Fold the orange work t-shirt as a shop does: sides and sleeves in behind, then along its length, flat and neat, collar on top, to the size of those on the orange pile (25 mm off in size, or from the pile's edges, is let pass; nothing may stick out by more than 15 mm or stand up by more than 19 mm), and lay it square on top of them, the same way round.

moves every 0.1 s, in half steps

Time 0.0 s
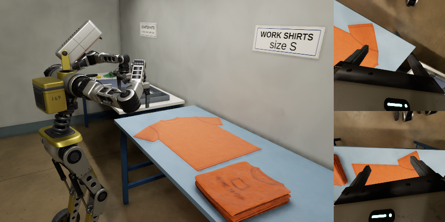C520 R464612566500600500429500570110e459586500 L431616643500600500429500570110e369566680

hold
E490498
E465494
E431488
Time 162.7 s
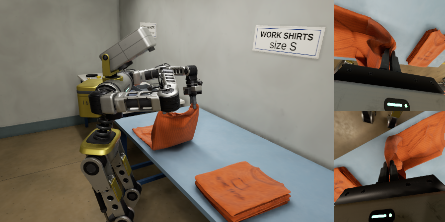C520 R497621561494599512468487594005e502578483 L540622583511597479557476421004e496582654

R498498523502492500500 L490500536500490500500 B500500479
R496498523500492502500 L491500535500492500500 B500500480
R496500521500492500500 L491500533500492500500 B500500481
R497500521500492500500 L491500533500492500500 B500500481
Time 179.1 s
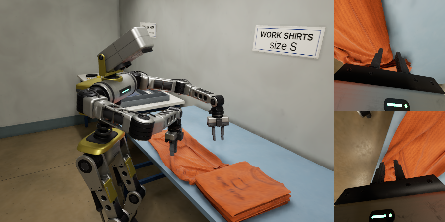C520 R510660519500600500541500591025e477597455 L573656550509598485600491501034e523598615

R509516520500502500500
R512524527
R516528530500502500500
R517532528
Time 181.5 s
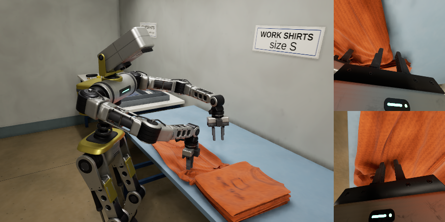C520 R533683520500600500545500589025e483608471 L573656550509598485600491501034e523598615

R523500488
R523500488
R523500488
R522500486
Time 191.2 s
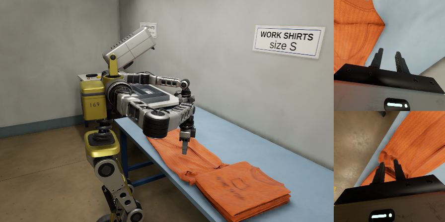C520 R523651506500600500517500599025e491588441 L540656647516598495576491565034e461598666

L476506495501504502500
L468510495501506502500
L464510494501506502500
L460512493501508504500
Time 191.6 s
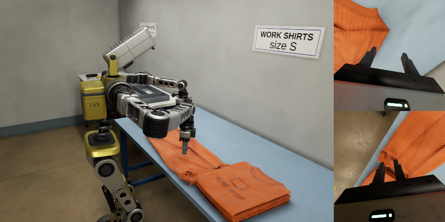C520 R523651506500600500517500599025e491588441 L534657646515599495578491562069e456599669

L457514492503508505500
L453516491503508505500
L451516488501510504500
L449516488501510504500
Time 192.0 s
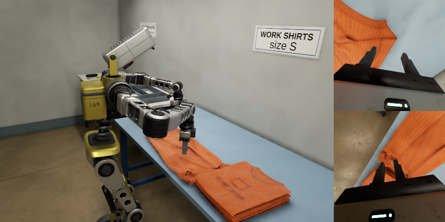C520 R523651506500600501517500599025e491588441 L524661644511599496582493556069e450600672

L447520487503510505500
L446522485503510505500
L447524483503510505500e476500512
L447526481502510507500
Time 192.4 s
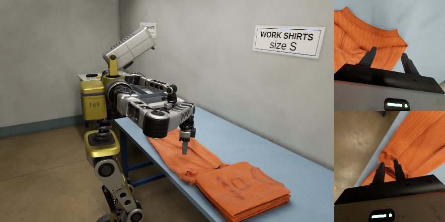C520 R523651506500600501517500599025e491588441 L512665641508600497587495550069e444601675

L447526481502510507500
L452530480501510504500
L457532482501508504500
L465534484503508505500
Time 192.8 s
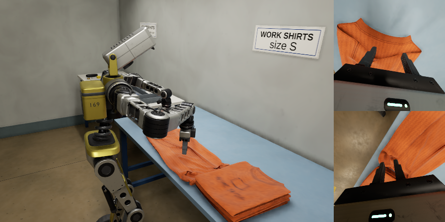C520 R523651506500600500517500599025e491588441 L501672637504600498590497543069e440603677

L474536489503508505500
L486538492501508502500
L495538496501508502500
L500536500501506502500
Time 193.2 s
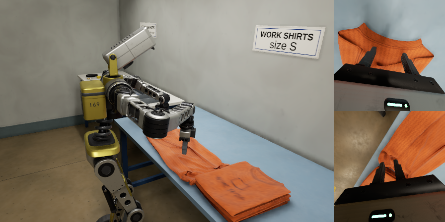C520 R523651506500600500517500599025e491588441 L498680635501600500593499538069e440606676

L502530501501506502500
L501516502
hold
L500500500
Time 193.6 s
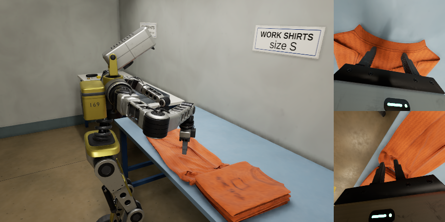C520 R523651506500600500517500599025e491588441 L498684635500600500594500535069e441608675

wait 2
L500502500
L500504500
L500506500
hold
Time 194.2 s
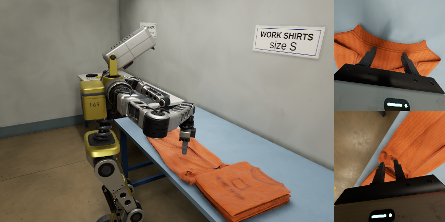C520 R523651506500600500517500599025e491588441 L498685635500600500594500535069e441609675

L500502500
L499504502
L495504505500498500500
L489504509
L485504515500498500500
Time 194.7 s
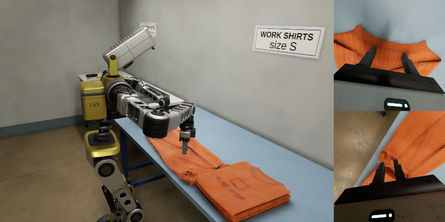C520 R523651506500600501517500599025e491588441 L497685636500600500593500536069e440609675

L482504518500496500500
L480504519
L478506519499496502500
L476506520
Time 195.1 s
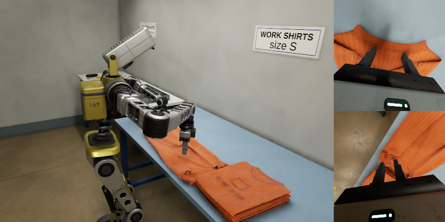C520 R523651506500600501517500599025e491588441 L493685639500600499592500538069e436608677

L475506522502496501500
L473506523502494501500
L472506525
L472506525499496502500
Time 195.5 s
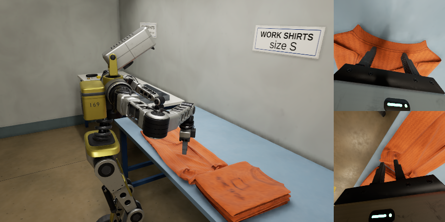C520 R523651506500600501517500599025e491588441 L488685644501600500591500541069e430606679

L472506525499494502500
L472506525502494501500
L472506525502496501500
L472506525501496502500
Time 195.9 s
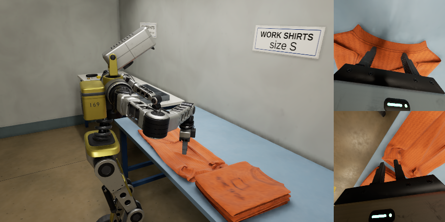C520 R523651506500600501517500599025e491588441 L483685649501600500590500544069e423604681

L472506525499494502500
L472506525
L473506523502496501500
L475506522501494502500
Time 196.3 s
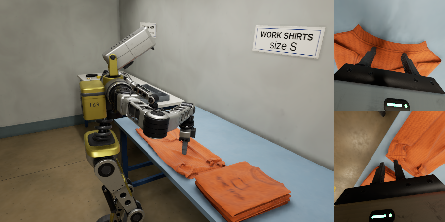C520 R523651506500600501517500599025e491588441 L478685654501600499588500547069e417602682

L476506520
L478506521500496500500
L478506519
L481506515501496502500
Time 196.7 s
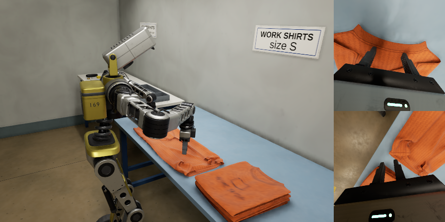C520 R523651506500600501517500599025e491588441 L474685657501600499587500550069e412601682

L484506512
L489506509
hold
hold
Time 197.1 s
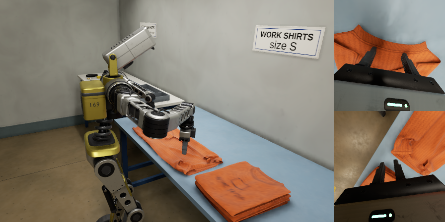C520 R523651506500600501517500599025e491588441 L472685659500600499586500551069e410600683

hold
R496504515500506500507
R490506528500512500500
R487510538500514500500 L498504501
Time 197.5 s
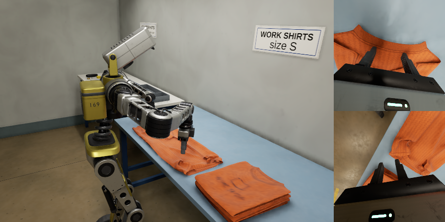C520 R522652510500600501523500597032e493588443 L472685659500600500586500551069e410600683

R486512544500516500500
R483514547500520500500
R482514549500522500500 L498506501
R483518551500522500500
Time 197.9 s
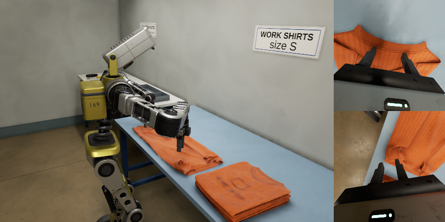C520 R518655520500600500537500593032e502590449 L472685659500600500586500551069e410600683

R483522551500524500500 L498504501
R484524549500524500500
R484528548500524500500 L498506501
R488532542500526500500
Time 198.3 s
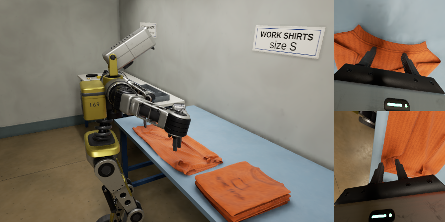C520 R515661531500600500554500584032e511594458 L472685659500600500586500551069e410600683

R492536537500526500500e526518539
R493542531500524500500e521520535
R497546526500524500500e517522530
R498546520500524500500
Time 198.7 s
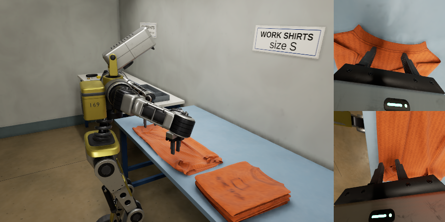C520 R513670537500600500569501573032e516599466 L472685659500600500586500551069e410600683

R501546517501522498500
R503546511501520498500 L498504501
R502544509500518500500
R502538507500516500500 L498506501
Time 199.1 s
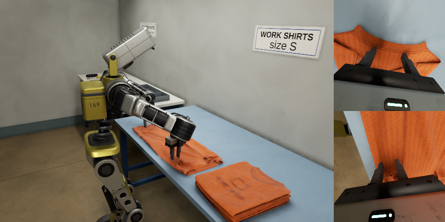C520 R514680539500600499579500561032e517604470 L472685659500600500586500551069e410600683

R503530503500512500500
R508518494500506500500
R515506483
R519500478
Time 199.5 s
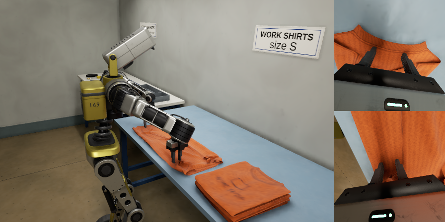C520 R516683537500600499581500558032e516606470 L472685659500600500586500551069e410600683

R521500479
R521500479
R520500481
R518500480
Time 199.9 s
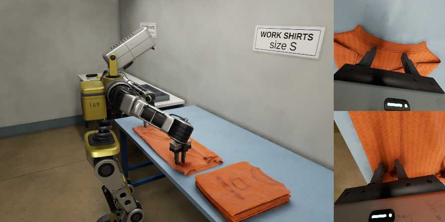C520 R520683533500600500581500558032e514604466 L472685659500600500586500551069e410600683

R519500478
R519500478
R518502480
R519502478
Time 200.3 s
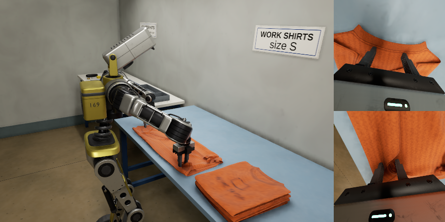C520 R524683528500600500581500558032e512603462 L472685659500600500586500551069e410600683

R519500478
R519500478
R518500480
R518500480
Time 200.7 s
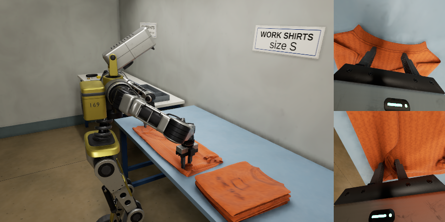C520 R528683523500600500581500558032e510601460 L472685659500600500586500551069e410600683

R519502478
R519502478
R519500478
R518500480
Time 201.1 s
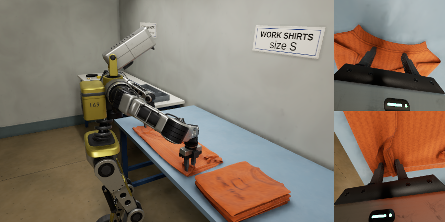C520 R532683518500600500581500558032e508600457 L472685659500600500586500551069e410600683

R518500480
R519500478
R521502479
R520502481
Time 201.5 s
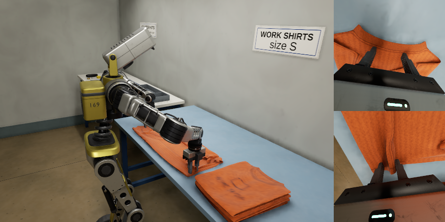C520 R536684514500600500581500558032e507599455 L472685659500600500586500551069e410600683

R518500480
R519500478
R519500478
R518500480e497490495
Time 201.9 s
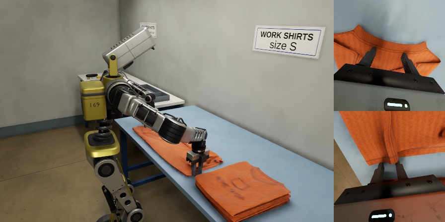C520 R540684509500600500581500558032e506599454 L472685659500600500586500551069e410600683

R518498482
R517482490500502500500
R512466501500504500500
R514454510500506500500
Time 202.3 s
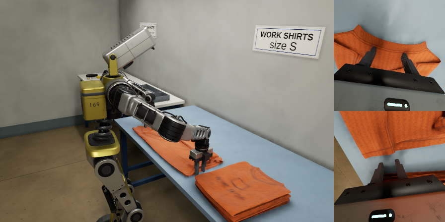C520 R544679508500600500582500557032e505596453 L472685659500600500586500551069e410600683

R517450515500506500500
R518452526500506500500
R519456536500506500500
R520462547500506500500
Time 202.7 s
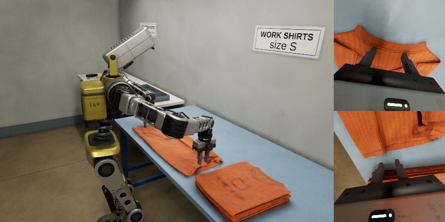C520 R548668514500600500585500553032e508595455 L472685659500600500586500551069e410600683

R519468557500506500500
R518476568500508500500
R516484575500508500500
R515490579500506500500e540498563
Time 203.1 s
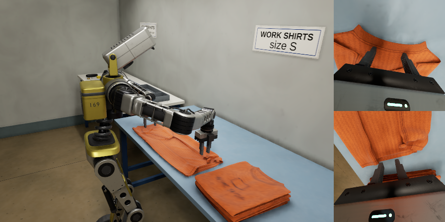C520 R551664529500600500588500548032e516595466 L472685659500600500586500551069e410600683

R514494581500506500500
R513496579500506500500
R512500574500506500500
R511502565
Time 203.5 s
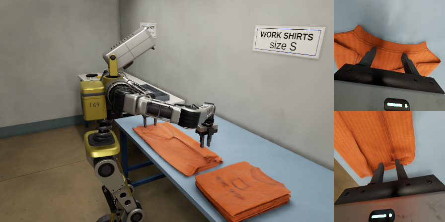C520 R554663546499600500590501544032e523595480 L472685659500600500586500551069e410600683

R508502552501502498500
R504500530501502498500
R501500511
hold
hold
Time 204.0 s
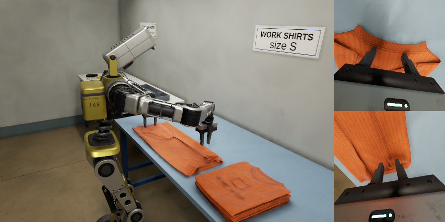C520 R555663551500600500590500543032e525596487 L472685659500600500586500551069e410600683

R508504492500500500504
R515506483
R521508479500498500500
R525510476
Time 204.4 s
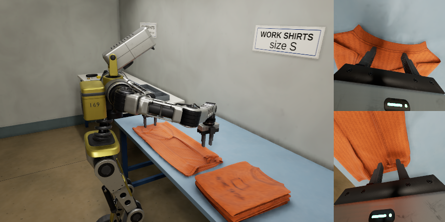C520 R558664548500600500590500544036e525597485 L472685659500600500586500551069e410600683

R526512474
R525516476500498500500
R523520477
R521524479500498500500
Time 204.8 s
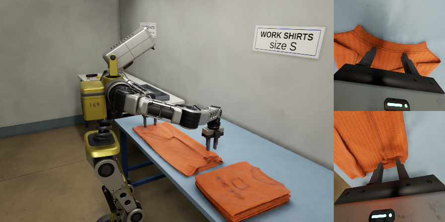C520 R563668543500600500589500545036e524598484 L472685659500600500586500551069e410600683

R515530483500498500500
R511534491
R505538495500498500500
R503540497
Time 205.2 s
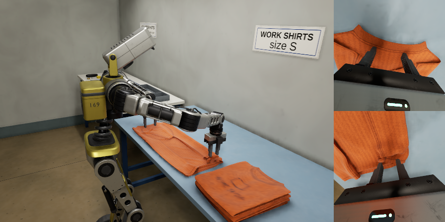C520 R566675540500600500589500546036e524601485 L472685659500600500586500551069e410600683

R502538499498498499500
R502534501
R500528500500498500500
R499522498
